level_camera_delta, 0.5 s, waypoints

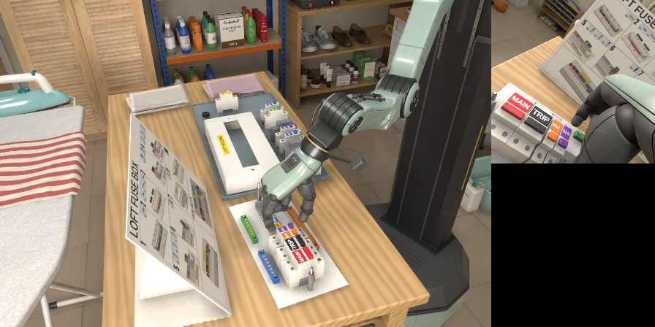R 58 645 668, 0 100 -1, -95 0 -32, 35, tips 20 19 149, 19 93 150, 8 53 88, -13 48 79. Base. Camera 735, -3 59 81, 100 5 0

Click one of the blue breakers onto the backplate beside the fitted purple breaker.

R499474651501502500499t500499500i500500500m500500500r500500500 B500500500
